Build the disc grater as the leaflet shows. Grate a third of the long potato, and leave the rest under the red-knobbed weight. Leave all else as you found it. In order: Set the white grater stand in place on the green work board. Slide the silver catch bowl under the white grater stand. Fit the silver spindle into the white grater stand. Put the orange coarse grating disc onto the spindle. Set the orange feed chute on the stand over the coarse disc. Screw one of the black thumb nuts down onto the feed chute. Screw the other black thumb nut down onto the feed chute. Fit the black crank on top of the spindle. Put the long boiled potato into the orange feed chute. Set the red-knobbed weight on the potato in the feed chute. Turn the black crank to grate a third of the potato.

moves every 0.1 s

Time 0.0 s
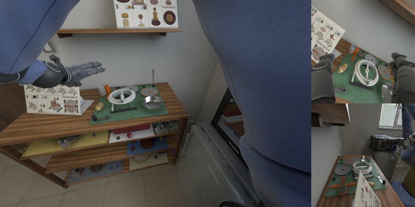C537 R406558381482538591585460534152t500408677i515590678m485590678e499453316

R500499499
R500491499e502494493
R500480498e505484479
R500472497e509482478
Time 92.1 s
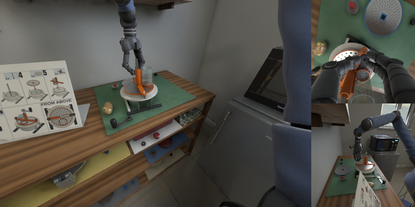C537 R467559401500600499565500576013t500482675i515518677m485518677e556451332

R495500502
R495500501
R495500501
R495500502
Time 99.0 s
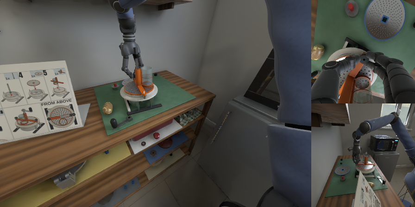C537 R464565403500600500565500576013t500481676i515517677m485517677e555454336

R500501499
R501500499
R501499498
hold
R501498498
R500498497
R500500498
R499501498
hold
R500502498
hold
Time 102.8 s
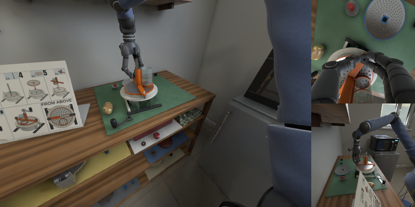C537 R464565403500600500565500576013t500482675i515518677m485518677e554454336

hold
R500502499
Rt500520490m500486495
R500500500
R501499501
R501500502
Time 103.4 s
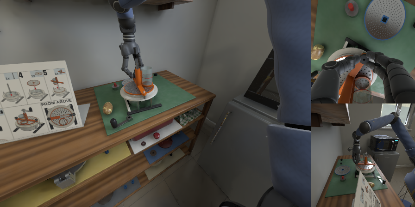C537 R464565403500600500565500576013t500481675i515517677m485517677e555454336

R501499502
R501498500
R501499498
R501500498
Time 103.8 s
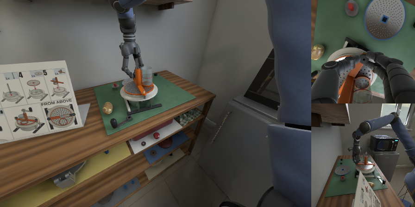C537 R464565403500600500565500576013t500481675i515517677m485517677e555454336

R500501498
hold
R501502499
R501501500
R502500499
R501500498
R500501498
hold
R500502498
hold
R501500498
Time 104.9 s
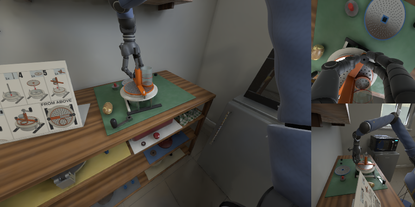C537 R464565403500600500565500576013t500481675i515517677m485517677e555454336

R501499498
R500500498
R499501498
hold
R499502498
R500502498
R501501497
R500500498
R499500498
R499501498
hold
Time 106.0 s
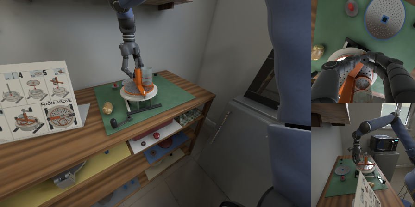C537 R464565402500600500565500576013t500482675i515518677m485518677e555454336

R499502498
hold
R499500497
hold
R500501498
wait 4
R499499497
R499500498
hold
R499501498
R499502498
hold
R498501497
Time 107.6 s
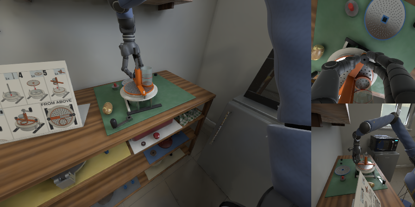C537 R464565402500600500565500576013t500482675i515518677m485518677e554454336

R497500497
R497500496
R497499496
R498498499
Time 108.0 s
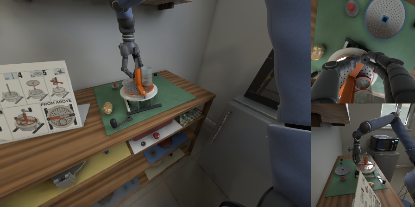C537 R464565402500600500565500576013t500483674i515519677m485519677e554454336

R499500499
hold
R498501499
R499502499
hold
R497501499
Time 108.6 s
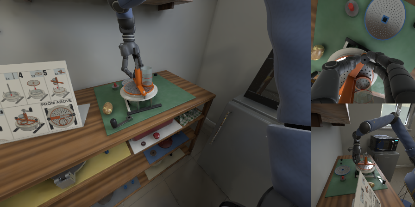C537 R464565402500600500565500576013t500483675i515519677m485519677e554454336

R496499500
R498500499
R500501498
hold
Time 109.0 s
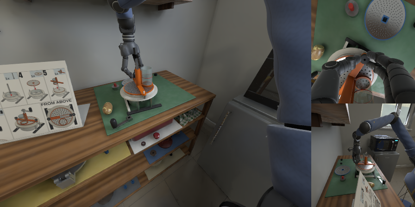C537 R464565402500600500565500576013t500483675i515519677m485519677e554454336

R500501499
hold
R499501499
R498500500
R497499501
hold
R498498502
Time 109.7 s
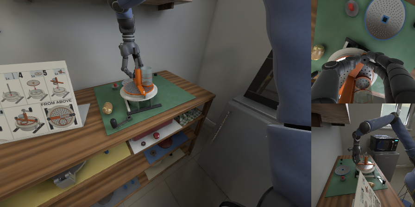C537 R464565403500600500565500576013t500483675i515518677m485519677e554454336

R499499500
R500500499
R500500499
R499501499
hold
R499501500
R500500501
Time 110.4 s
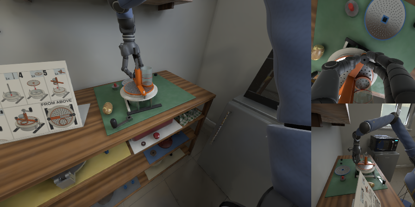C537 R464565403500600500565500576013t500482675i515518677m485518677e554454336

R500500500
R500500499
R500501499
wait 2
R500501500
R501500501
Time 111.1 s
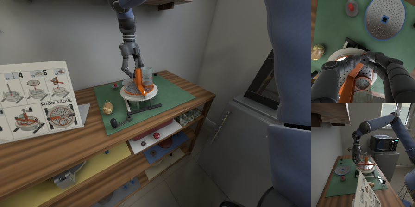C537 R464565403500600500565500576013t500482675i515518677m485518677e555454336

R501499502
R501498503
R501499499
R500500498
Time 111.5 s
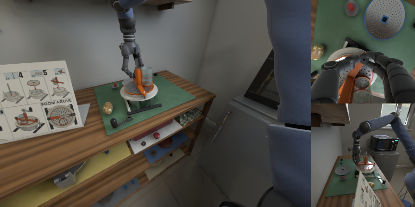C537 R464565403500600500565500576013t500481675i515517677m485517677e555454336

R500500498
hold
hold
R500500499500512500500
R500500499500526500500
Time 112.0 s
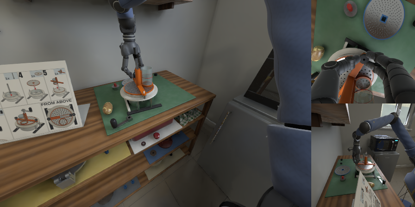C537 R464565403500600500570500571013t500481675i515517677m485517677e555455337

R500500499499538500500e507518519
R500500500499547500500
R501500500499550500500
R501500500500551500500
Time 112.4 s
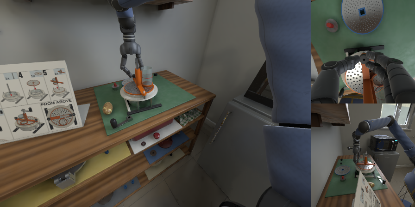C537 R464565403499600500599501513013t500481675i515517677m485517677e559462344

R501500500499551500500
R501500500499549500500
R502500500499548499500e502514512
R502500499500549499500
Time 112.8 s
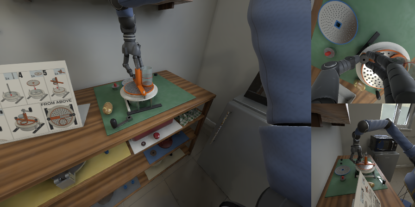C537 R464565403499600500581500442013t500481675i515517677m485517677e561468349

R502500499500549500500
R503500499499549500500e504513510
R503500499499548500500
R502499499500545499500t500522490i500488496e501507505
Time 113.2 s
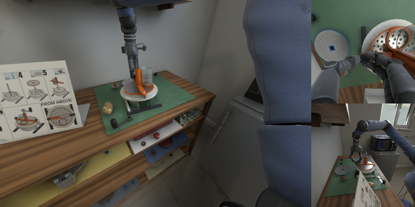C537 R465565404499600500521500402013t500481675i515517677m485517677e563473353

R502500499500543499500e500504503
R502500498500543500500e499497498
R502499498499543500500e500497498
R502499498499543500500
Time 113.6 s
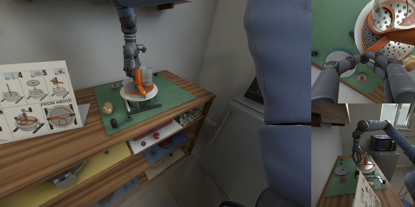C537 R465565404499600500457500410013t500482675i515517677m485518677e563472352

R502500497500543500500e500503502
R502500497500543499500e498497497
R501499497500542499500
R501499497500542500500e501505504
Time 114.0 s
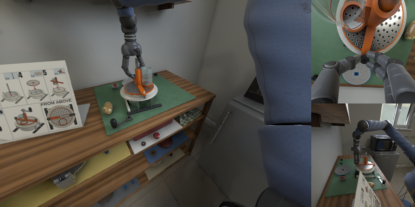C537 R465565403500600500411500454013t500482675i515518677m485518677e564473353

R501499497500544500500e499497498
R501499497499546499500e498500500
R500499497499547499500t500519491i500485494m500484494e499505504
R500499497500546500500e498499499
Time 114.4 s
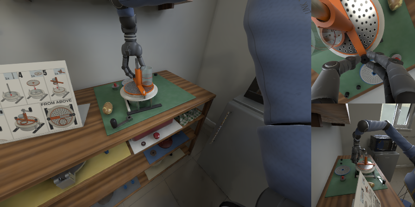C537 R466565403500600500402500522013t500483675i515518678m485519677e564473353

R500499497500543500500e498499500
R500499498500542499500
R499499498499543500500e497500501
R499499498499542500500e496494496
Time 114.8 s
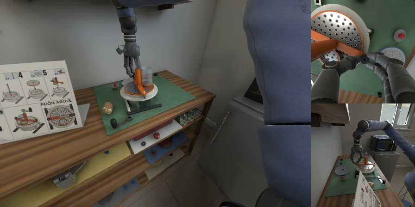C537 R465565402500600500437500577013t500483675i515518677m485519677e564472352

R499499499500536499500e493489492
R499499499500529499500t500514494i500488496m500488496e492484487
R500499499500517500500t500505498i500496499m500496499e495489491
R501499499500506500500t500499500i500501500m500501500
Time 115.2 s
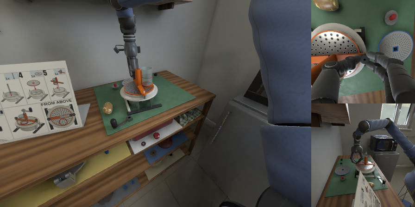C537 R465565402500600500474500597014t500482675i515519677m485519677e561466348

Rt500498500i500502500m500502500
Rt500498500i500502500m500502500
R500499499
R500499499500498500500t500497500i500503500m500504500
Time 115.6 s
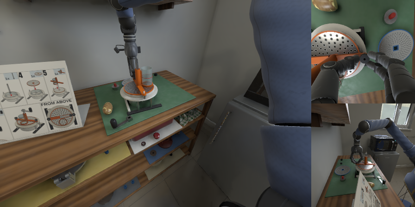C537 R465565402500600500475500597019t500480675i515522678m485521678e561466348

R500498499500488500500t500493500i500507500m500506500
R500497499500476500500t500493501i500508500
R499497499501465500500t500494501i500506500m500504500e495491491
R499497499501456500500i500502500
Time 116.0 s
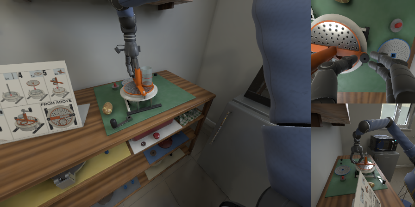C537 R465565402500600500444500583032t500473676i515529678m485527678e560463345

R500497499500452500500e493487489
R500498500500450500500i500499500
R500498500501450500500e492487487
R500497500501450500500t500499500
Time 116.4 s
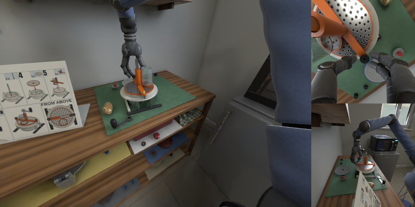C537 R466565403500600500402500522034t500471676i515529678m485527678e558457339

R499497500501450500500
R499498500501450500500e489488487
R499498500501450500500
R498498500501450500500e487488486
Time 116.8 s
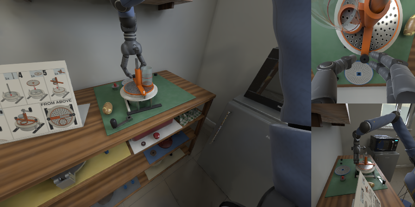C537 R466564403500600500415500447035t500471676i515528678m485528678e553451332

R498499500500450500500
R498499499500450500500
R498498499501450500500e486489484
R498498499501450500500
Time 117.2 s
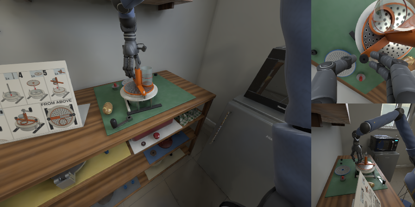C537 R465564404500600500477500403035t500471676i515528678m485528678e547445325

R497498499501450500500
R498499499501450500500
R498498499501451500500e490495492
R499498498500454500500e496499498
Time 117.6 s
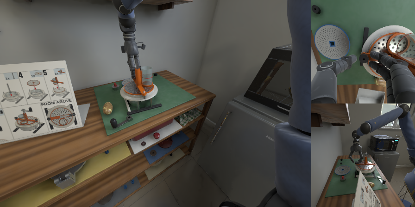C537 R465564404500600500551500414035t500471676i515528678m485528678e541442319

R499499498500455500500e499502502
R499499498500454500500e500502503
R498499498500454500500e500501502
R498499497500455500500e499502502
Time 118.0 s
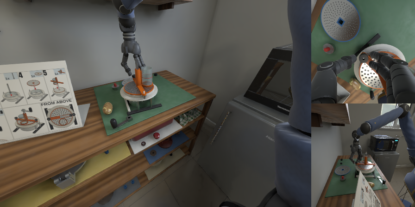C537 R464564403500600499595500468035t500471676i515528678m485528678e541442318

R499499497501455500500e500502502
R500499498501455500500e500501503
R500500498500454500500e499502503
R499500498500454500500e499502503
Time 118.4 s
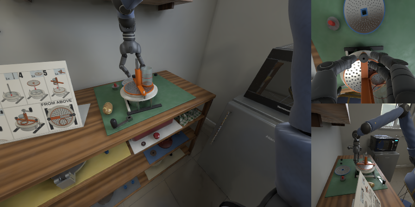C537 R465564403500600500596500528035t500471676i515528678m485528678e541441318

R499500498500456500500t500502500i500498500m500498500e500502503
R500499498501462500500t500504500i500497500e505505508
R500500498501470500500t500501500i500499500e509508513
R500500499500482500500t500505498i500496499m500496499e506507511
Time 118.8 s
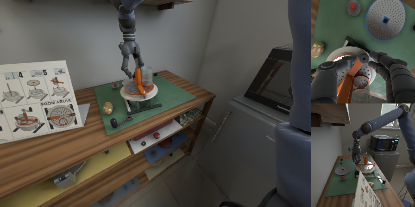C537 R465564403500600500557500582030t500473676i515526678m485526678e544442320

Rt500500501i500499500m500500501
Rt500505499i500496499m500497499
Rt500499501i500499501m500500501
R499498498t500508501i500491501m500491501
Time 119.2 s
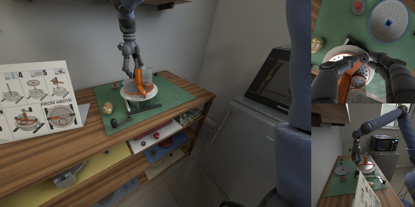C537 R465564403500600500553500585025t500476676i515524677m485524677e544443321

Rt500503501i500491501m500491501
Rt500504500i500495500m500495500
Rt500503499i500497499m500497499
Rt500512495i500492496m500492496
Rt500520492i500485494m500486494
Rt500516493i500487495m500488495
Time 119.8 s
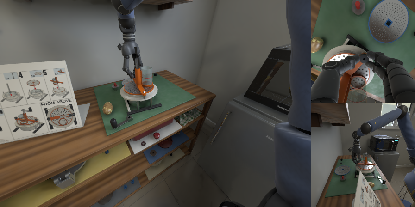C537 R465565402500600500553500585014t500481676i515518678m485517678e544443321

hold
Rt500515494
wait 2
R499498499500512500500e507508513
R499498500500526500500
R499498500500539500500t500516494i500486495m500488496
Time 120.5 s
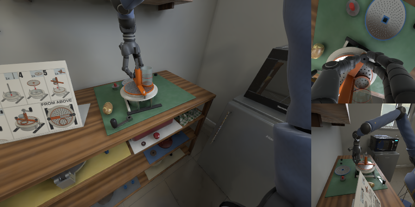C537 R465565402500600500568500573014t500481676i515518678m485517677e547445325

R499498500500549500500t500518492i500485494m500487495
R499498500499552500500t500520490i500483493m500485494
R500498501499552500500t500522490i500482493m500485494
R500498500500553499500
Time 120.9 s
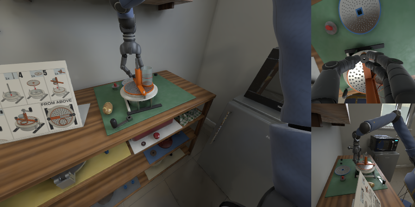C537 R464565403499600500600501505013t500481676i515518678m485516677e553452333

R500498500500553499500
R500498500499551500500e507515517
R501498500499550500500
R502498500500550500500
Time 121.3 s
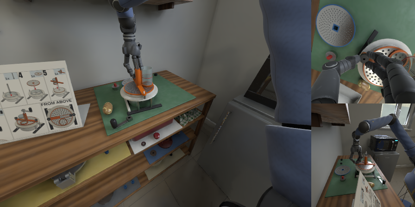C537 R464565403499600500580500440013t500481676i515518678m485516677e557458340

R502498499500550500500
R502498499499550500500e504514513
R501498499499550499500
R501498498500549499500
